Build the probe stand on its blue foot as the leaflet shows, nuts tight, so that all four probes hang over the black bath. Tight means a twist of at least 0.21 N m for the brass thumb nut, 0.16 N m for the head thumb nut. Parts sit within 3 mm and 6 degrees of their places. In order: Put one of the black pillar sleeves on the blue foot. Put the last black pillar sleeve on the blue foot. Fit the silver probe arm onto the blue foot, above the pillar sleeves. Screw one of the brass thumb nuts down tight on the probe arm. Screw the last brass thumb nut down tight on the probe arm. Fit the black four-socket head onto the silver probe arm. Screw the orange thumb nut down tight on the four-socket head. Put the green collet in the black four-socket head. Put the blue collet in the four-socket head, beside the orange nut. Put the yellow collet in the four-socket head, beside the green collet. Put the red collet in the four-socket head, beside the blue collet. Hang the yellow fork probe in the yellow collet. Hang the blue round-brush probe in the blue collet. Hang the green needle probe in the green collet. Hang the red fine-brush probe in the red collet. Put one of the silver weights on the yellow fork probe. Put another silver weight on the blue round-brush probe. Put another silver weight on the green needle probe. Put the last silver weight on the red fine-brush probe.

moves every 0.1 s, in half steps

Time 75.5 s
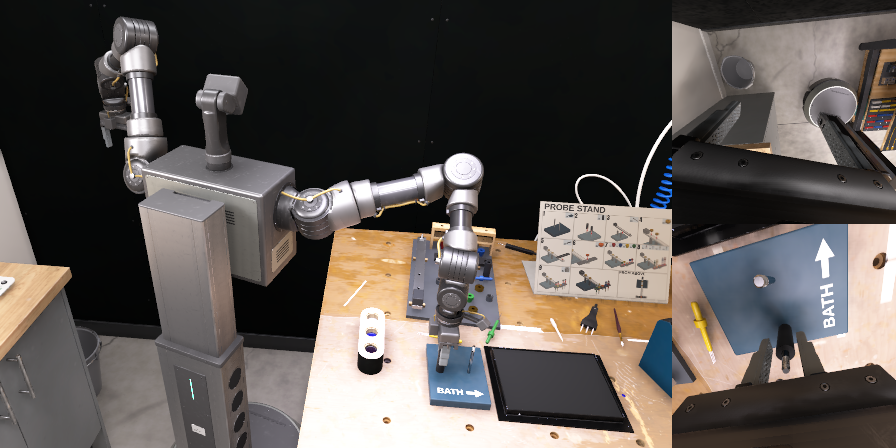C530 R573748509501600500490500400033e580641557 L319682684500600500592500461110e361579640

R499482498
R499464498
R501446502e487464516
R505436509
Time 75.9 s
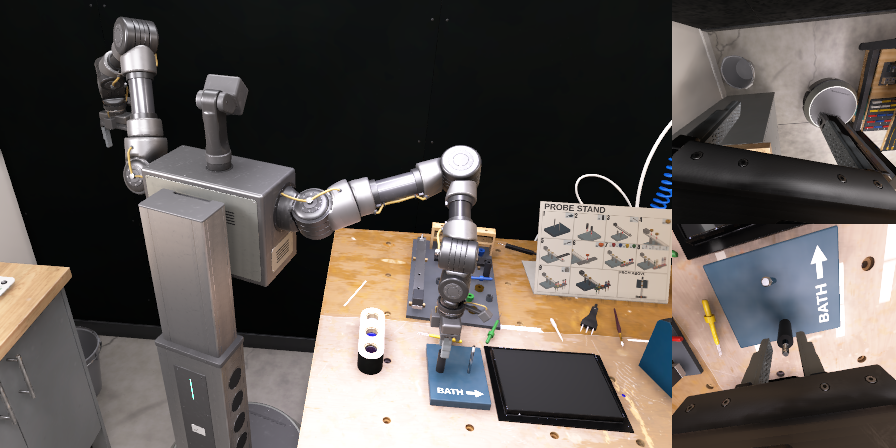C530 R573740509501600500490500400033e578637559 L319682683500600500592500461110e361579640

R512436526
R525444547500502500505
R537460571
R547474589
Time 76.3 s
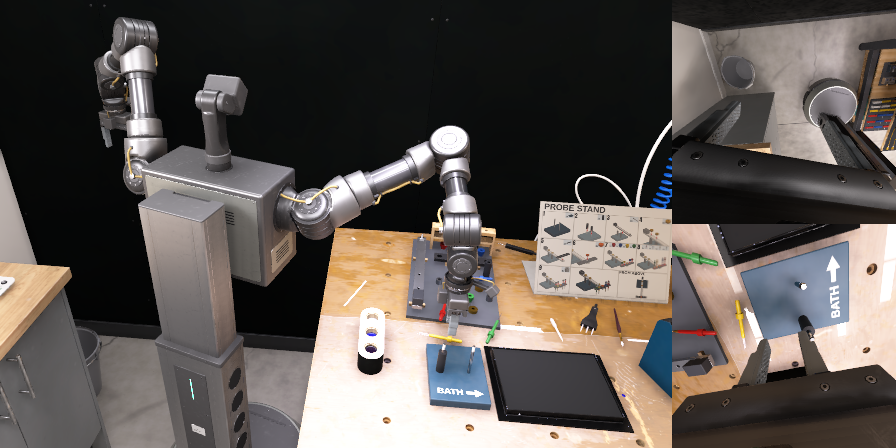C530 R579729520501600500489500401038e573629571 L319682683500600500592500461110e361579640

R551486599501502502500
R552492600
R551498596500502500500
R551500596
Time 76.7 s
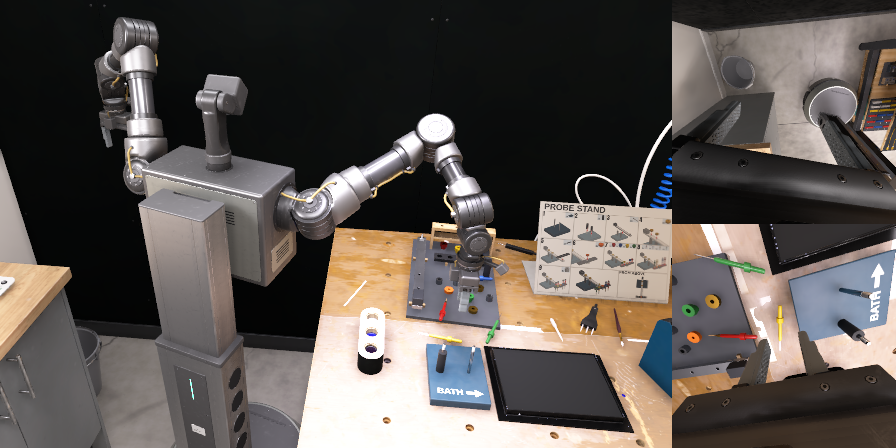C530 R590728541500600500488500401038e566627587 L319682684500600500592500461110e361579640

R551500596500502500500
R552498598e473494539
R552498598502502499500
R553498599502502499500
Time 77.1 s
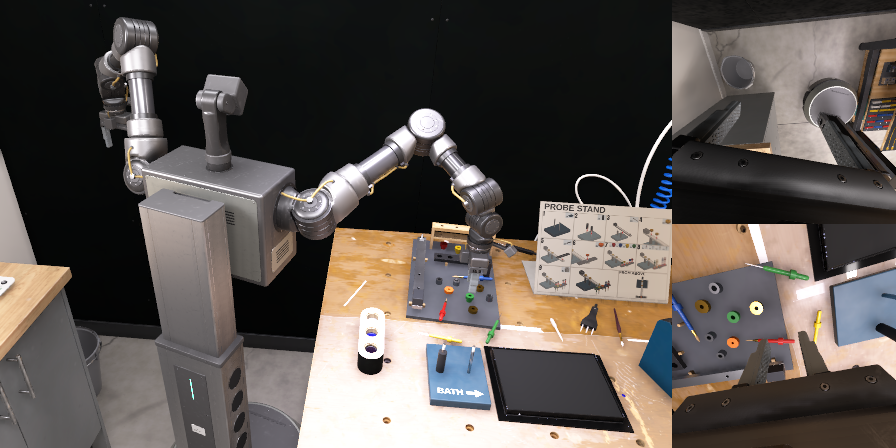C530 R600728559500600500487500401038e560626596 L319682684500600500592500461110e361579640

R552500598
R551500599500502500500
R552500598
R552500598502502499500
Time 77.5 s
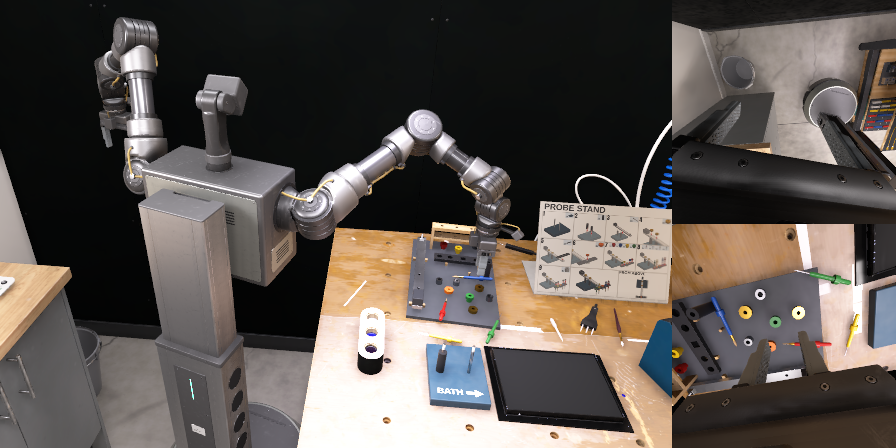C530 R610728580500600499485499401038e559628600 L319682684500600500592500461110e361579640

R552500598502502499500
R551504596502504499500
R551512596
R550524595
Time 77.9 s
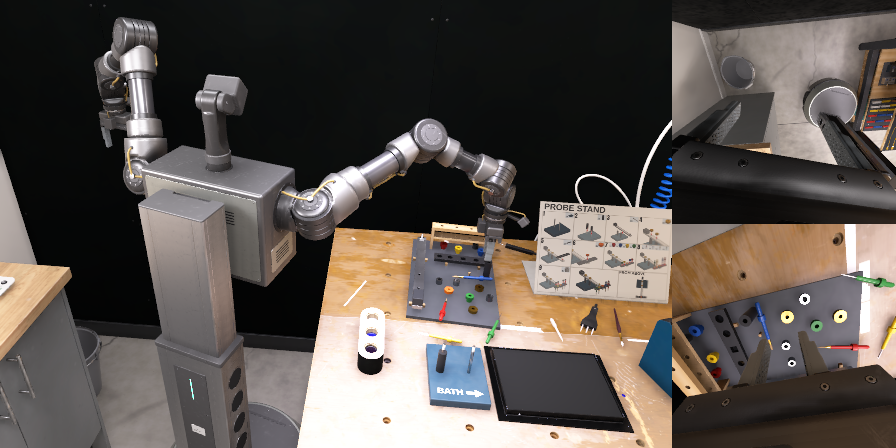C530 R623729603500600500483500401038e562634599 L319682684500600500592500461110e361579640

R546536584502502499500
R539544570
R525544544
R510536518
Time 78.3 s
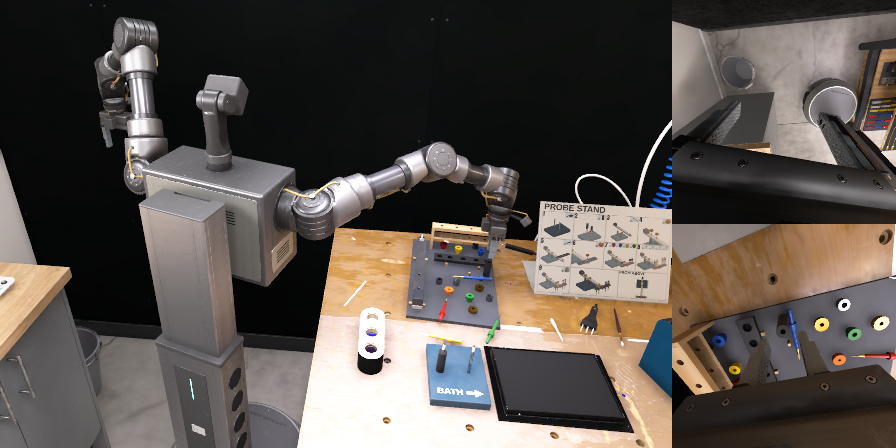C530 R629738616500600500482500402038e569647594 L319682684500600500592500461110e361579640

R503522503
hold
hold
hold
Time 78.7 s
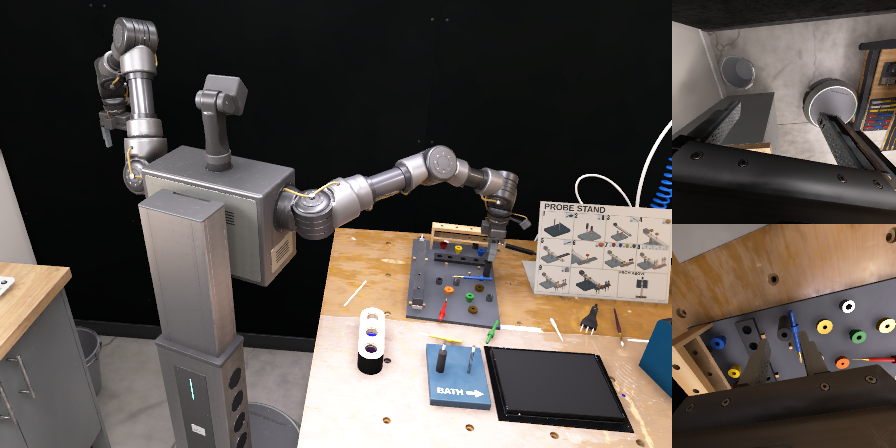C530 R629739616501600500482500402038e569650594 L319682684500600500592500461110e361579640

R499518498500500503500
R497534500
R497542497
R498538501
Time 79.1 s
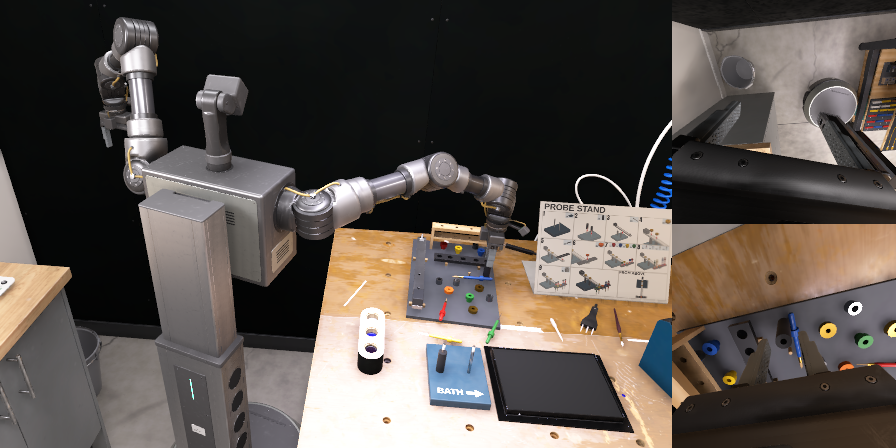C530 R629746615499600500482500402038e570654593 L319682684500600500592500461110e361579640

R500536500e506538498
R500530500e505534496
R499518498e502518499
Re500506500
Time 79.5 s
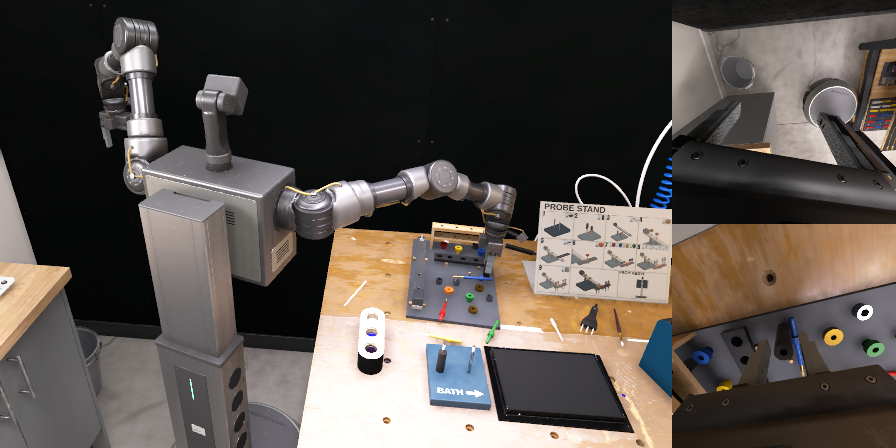C530 R629751616499600500482500402038e571660593 L319682684500600500592500461110e361579640

hold
R500498500500500500480
hold
hold
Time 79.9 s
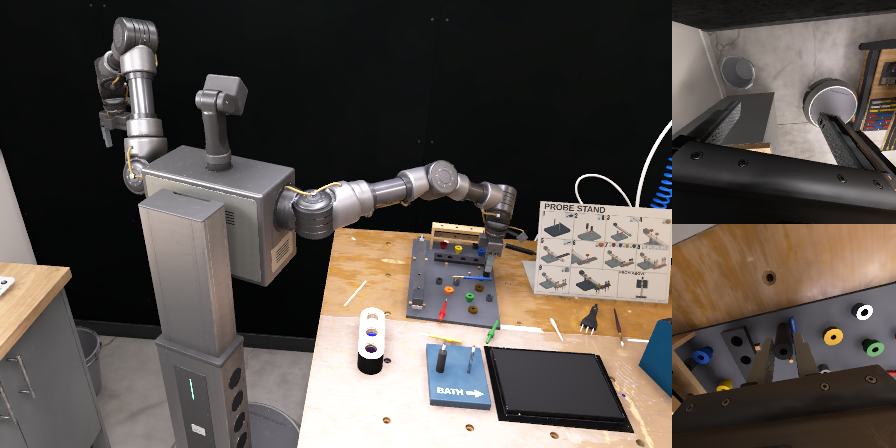C530 R629751616499600500482500402022e571661593 L319682684500600500592500461110e361579640

hold
hold
R500490500
R500478500500500500496
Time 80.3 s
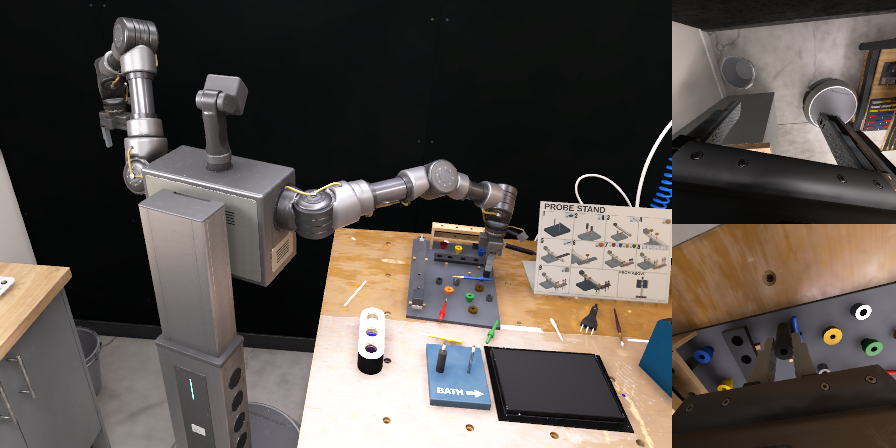C530 R629751615499600500482500402021e571660593 L319682684500600500592500461110e361579640

R500464500
R499460498
R500462500
R497474500
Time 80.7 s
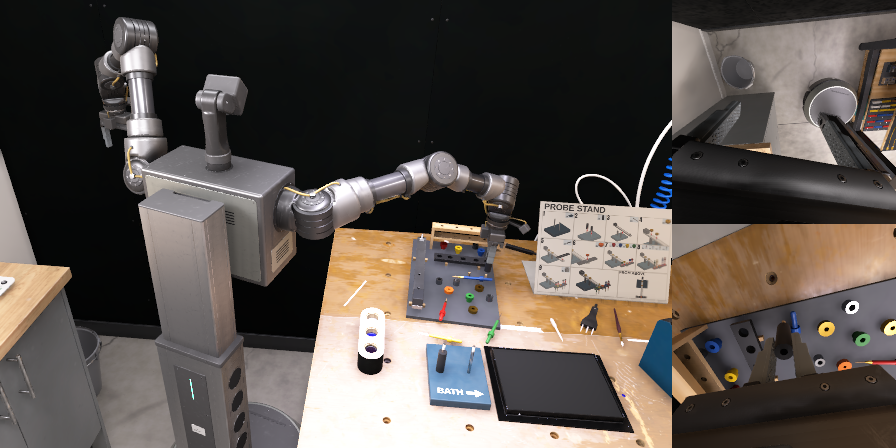C530 R629743615500600500482500402021e570654593 L319682684500600500592500461110e361579640

R498486501
hold
hold
hold
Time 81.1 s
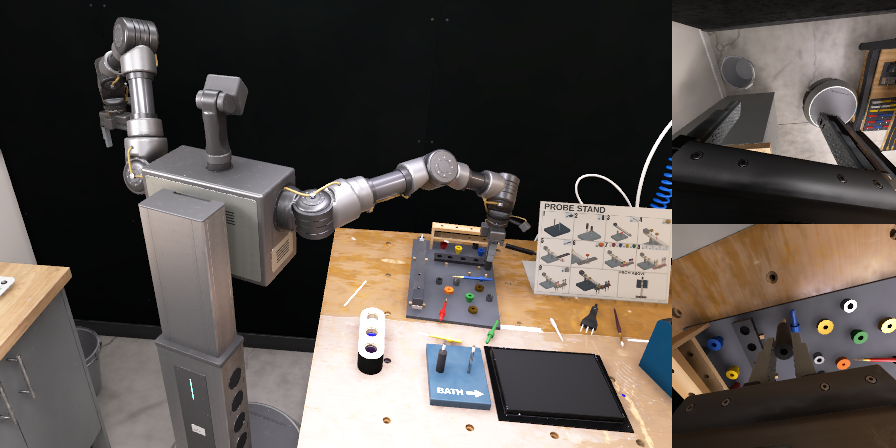C530 R629741616499600500482500402021e570653593 L319682684500600500592500461110e361579640

R494496484
R487492464
R478486440500498500500
R472482421
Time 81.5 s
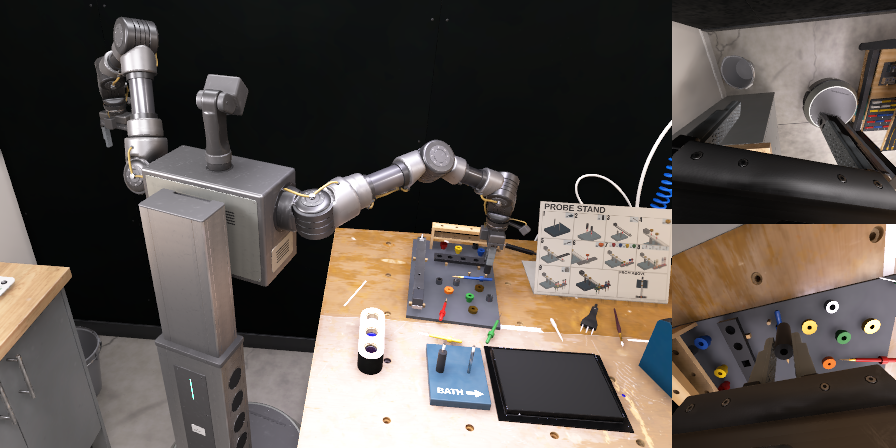C530 R626740607500600500483500401021e568648596 L319682684500600500592500461110e361579640

R467478407500498500500
R465478401
R465478398498498501500
R465480395498498501500
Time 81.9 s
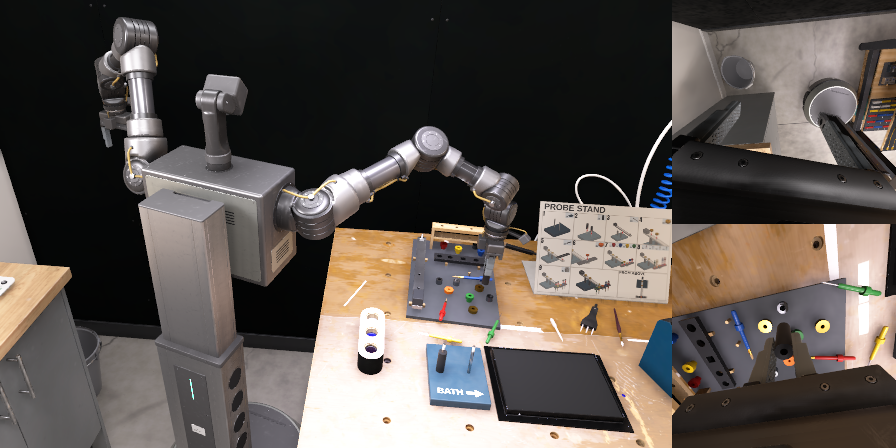C530 R619735586500600501484501401021e564640599 L319682684500600500592500461110e361579640

R465480398
R464480397498498501500
R464478399
R465478401500498500500
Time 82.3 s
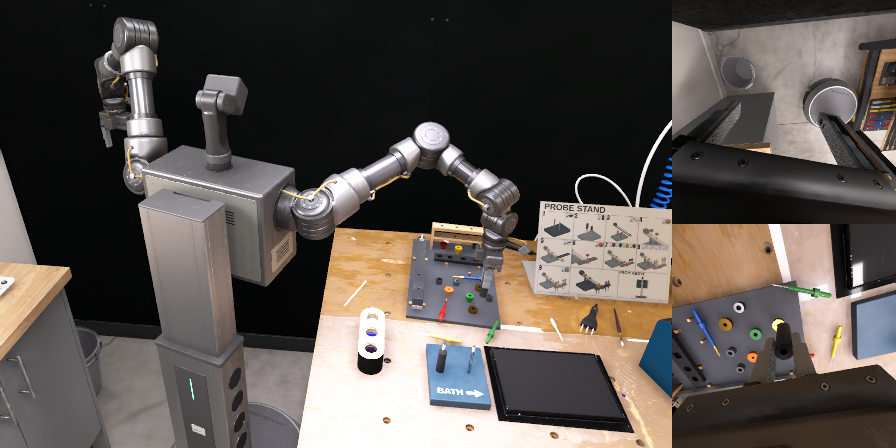C530 R612731567500600500485500401021e564636596 L319682684500600500592500461110e361579640

R465480398500498500500
R464480397
R465480398498498501500
R465480401498496501500
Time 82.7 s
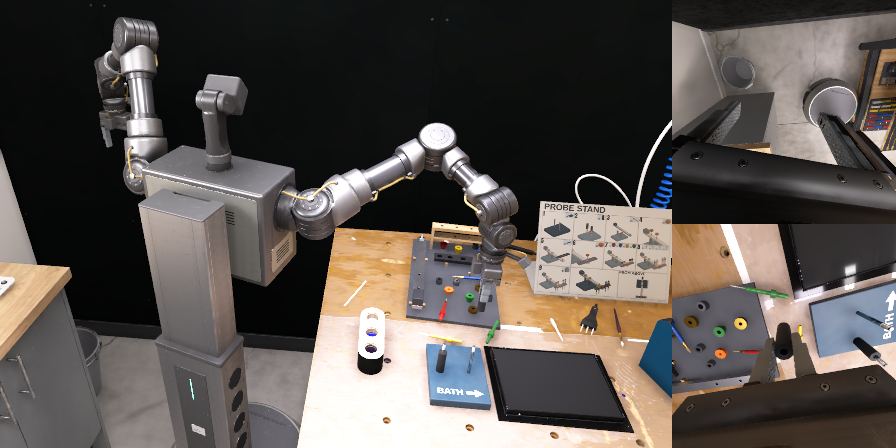C530 R604726543500600500487500401021e568634589 L319682684500600500592500461110e361579640

R465480398
R465478398500498500500e522484436
R464478397e517470425
R465480398500498500500e514470422
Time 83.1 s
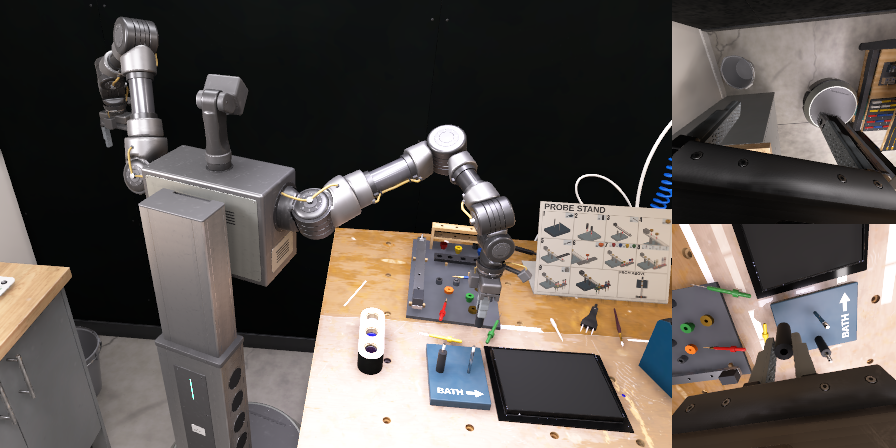C530 R596722521500600501489501401021e572630575 L319682684500600500592500461110e361579640

R466480405
R471484417
R481500448
R492516478
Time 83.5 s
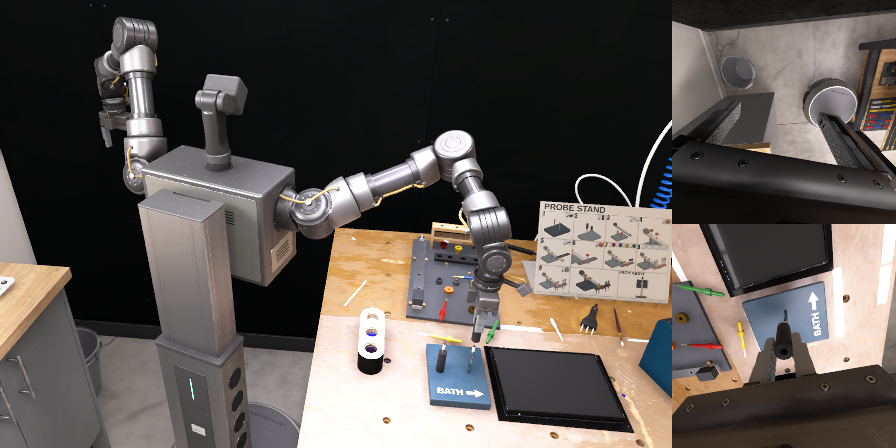C530 R591720507500600501489501401021e575628562 L319682683500600500592500461110e360579640

R498514494
hold
R500500500500498500500
hold
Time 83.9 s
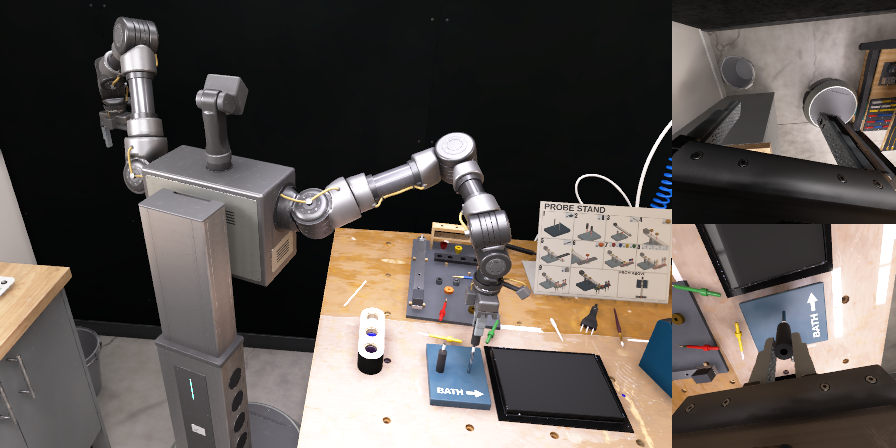C530 R591722507500600500490500400021e576630561 L319682684500600500592500461110e361579640

hold
R501510502
R504518502
R504522502
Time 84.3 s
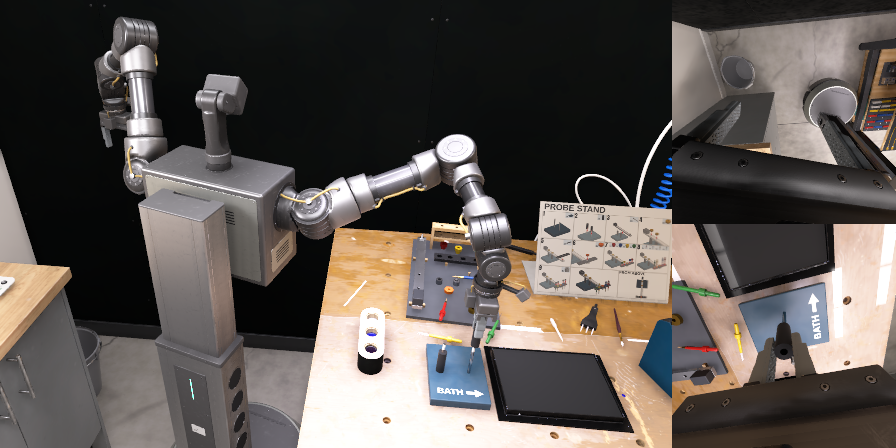C530 R592724507500600500490500400021e576631561 L319682684500600500592500461110e361579640

R502522499
R500530500
R500548500
R500570500500500503500
